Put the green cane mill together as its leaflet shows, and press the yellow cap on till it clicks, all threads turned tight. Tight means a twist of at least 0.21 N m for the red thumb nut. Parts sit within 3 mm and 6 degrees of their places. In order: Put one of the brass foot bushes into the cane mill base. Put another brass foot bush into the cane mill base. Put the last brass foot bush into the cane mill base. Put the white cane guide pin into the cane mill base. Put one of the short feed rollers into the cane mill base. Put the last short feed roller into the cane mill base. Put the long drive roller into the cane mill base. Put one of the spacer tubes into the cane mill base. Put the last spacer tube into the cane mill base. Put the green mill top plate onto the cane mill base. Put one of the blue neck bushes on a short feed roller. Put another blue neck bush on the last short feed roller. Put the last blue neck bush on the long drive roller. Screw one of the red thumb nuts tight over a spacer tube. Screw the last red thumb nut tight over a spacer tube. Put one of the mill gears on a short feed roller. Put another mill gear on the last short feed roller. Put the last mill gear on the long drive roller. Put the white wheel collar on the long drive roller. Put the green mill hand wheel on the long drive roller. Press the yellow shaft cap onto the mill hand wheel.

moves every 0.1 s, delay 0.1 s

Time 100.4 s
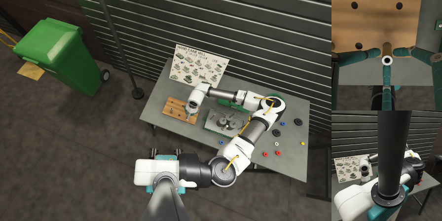C569 R541762347500600500562500422024t500482700i515509700m483509699e617656315

Rt500506500i496497500m504498500
Rt500506500i496497500m504498500
Rt500502500i499499500m501500500
Rt500507497i491495496m508495497
Rt500513494i483490492m516491493
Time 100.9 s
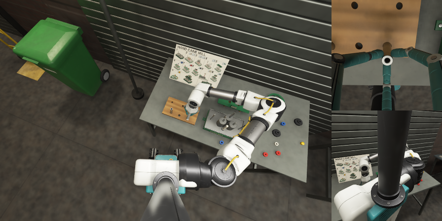C569 R541762347500600500562500422017t500487701i513508700m486508700e617656315

Rt500517493i478487490m521487491
Rm521488491
hold
hold
R499489499m520490492
R499479499e504489496
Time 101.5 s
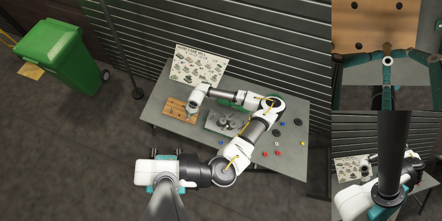C569 R541762347500600500562500422013t500489699i512507699m487507699e617656315

R500463499e507480493
R502452498
R509443497
R518440495
R529441494
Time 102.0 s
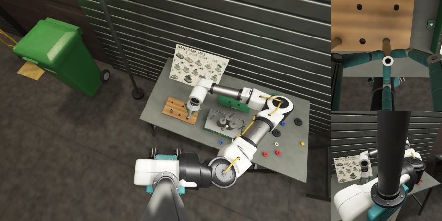C569 R542748346500600500562500422013t500489699i512507699m488507699e620649312

R537445492
R545451491
R550456490
R554460489t500514495m521490492
R555463489
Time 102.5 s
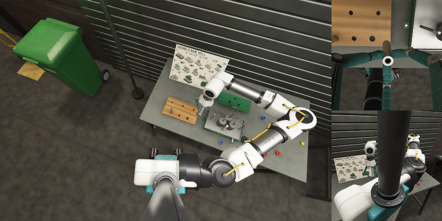C569 R558726344500600501562501422013t500489699i512507699m488507699e631643295

R554467489
R550472490
R540484492
R529496494
R517502496
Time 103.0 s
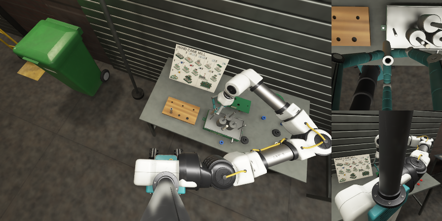C569 R579714340499600500562501422013t500489699i512507699m488508699e638644274

hold
hold
hold
hold
R498499500
R499500502500500499500
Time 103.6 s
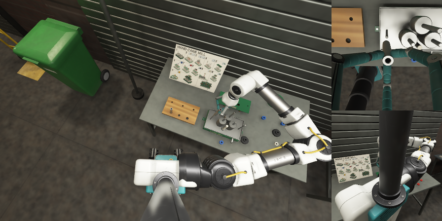C569 R583715339500600500562500422013t500489699i512507699m488508699e639646271

R499502504
R500502504499500499500
R500502505
R500502505499500499500e499497503
R500503505e499495502
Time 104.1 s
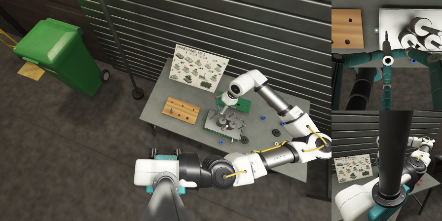C569 R584716341501600499562499422013t500489699i512507699m488508699e639645273

R499503504500500499500i478488490m520490491e499496502
R499503503500500499500e500501501
R499504502500500498500e501502500
R499505501
R499505500
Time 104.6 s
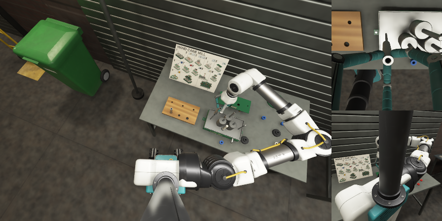C569 R584718343502600499562498422013t500489699i512507699m488508699e638644275

R499505499
R499505499
R499506499
R498505499i477489490
R498505499
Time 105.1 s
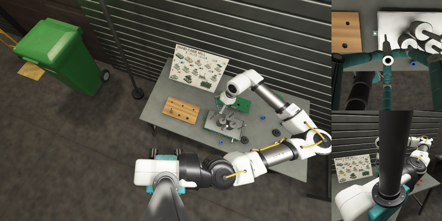C569 R584720343503600498562497422013t500489699i512507699m488508699e638644276

R498505498
R499506498
R499506498
R499505499
R499505499
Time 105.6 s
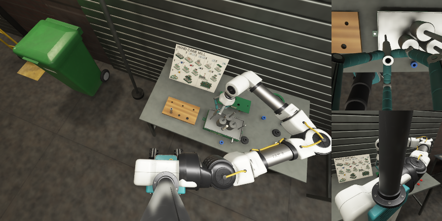C569 R584723343503600498562497422013t500489699i512507699m488508699e638645276

R499504499
R499502499
hold
hold
R498504499t501513496
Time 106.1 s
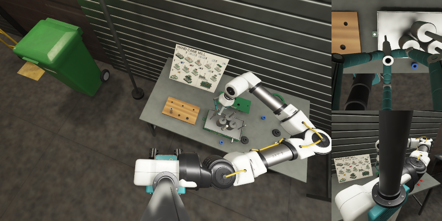C569 R584725343503600498562497422013t500489699i512507699m488508699e638646276

R498511499
R498519499499500500500
R499525499
R499530499
R499534499
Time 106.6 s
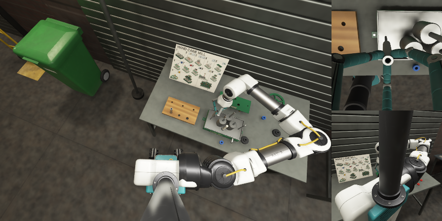C569 R584732343503600497562496422013t500489699i512507699m488508699e638647277

R499535499
R498534499
R499530499
R499525499e500503504
R499519499
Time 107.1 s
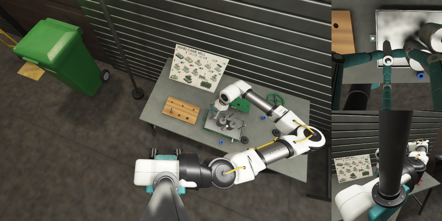C569 R584746343503600497562496422013t500489699i512507699m488508699e637650279

R498513499
R498507499
hold
hold
R499499499500500499500
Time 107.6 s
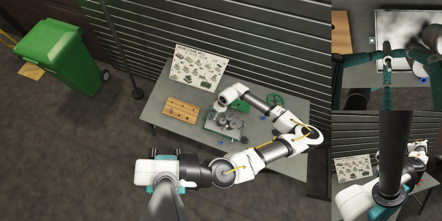C569 R584751343503600497562496422013t500489699i512507699m488508699e637650281

Rt501513495i476488489
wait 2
Rt501506498i488494495m510495496
Rt500500501i500500501m501500500
Rt500499500i501500500m499500500
Rt500498500i501501500m499501500
Rt500498499i501501499m498501499
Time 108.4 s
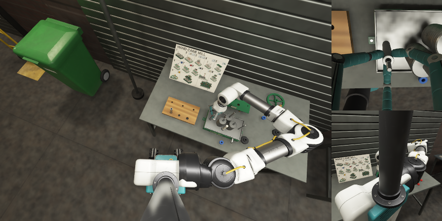C569 R584751343504600497562496422017t500487699i514508700m487509699e637650281

Rt500497500i502501500m498501500
Rt500492500i505503500m494503500
Ri504502500
hold
Rm500500501
R499494499
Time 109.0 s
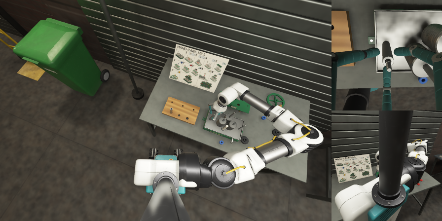C569 R584751343504600497562496422031t500479699i518511700m480512699e637650281

R499485499
R498471499t500499500i501500500m500499500
R496458499
R486454501
R469461505500500501500
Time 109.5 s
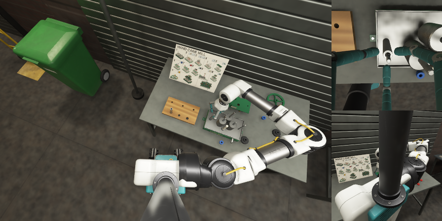C569 R584742343504600498562496422031t500478699i519511700m481511700e637649279

R452476509
R440493513e480491548
R435506513e475494554
R434513513501500501500e469497555
R435517512
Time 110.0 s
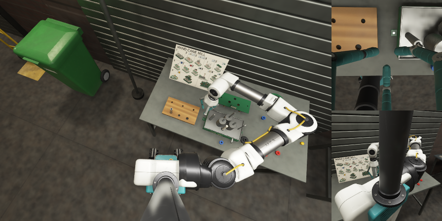C569 R564736348503600498562496422031t500478699i519511700m481511700e631646294

R435518511
R435517512
R435517512501500501500
R435518512501500502500e456509544
R435518512
